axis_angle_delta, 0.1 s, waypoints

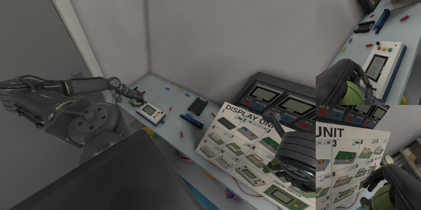R 403 -101 202, 0 0 -100, 76 -65 0, 19, tips 15 30 124, 24 64 125, 6 64 125, -10 41 66, -22 39 59. L 241 507 62, 1 -2 -100, -93 36 -2, 2, tips 18 -34 106, 18 -57 108, 7 -45 63, -10 -42 56, -22 -42 51. Base. Head 53 49. Camera 67 65 597, 39 53 -75, 80 -60 0

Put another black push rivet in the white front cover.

right position: 0.0 0.0 0.0; rotation: 0.03 0.25 -0.97 0.7; gripper: 1.7; thumb: 0.0 0.0 0.0; index: 0.0 0.0 0.0; middle: 0.0 -0.1 0.0; ring: 0.0 0.0 0.0; little: 0.0 0.0 -0.1
left position: 0.1 0.0 -0.4; rotation: -0.51 0.31 -0.80 0.7; gripper: 0.1; thumb: 0.0 -0.6 -0.3; index: 0.1 0.6 -0.3; middle: 0.0 0.0 0.0; ring: 0.0 0.0 0.0; little: 0.0 0.0 0.0
base: 0.0 0.0 0.0
head: -0.9 -0.1
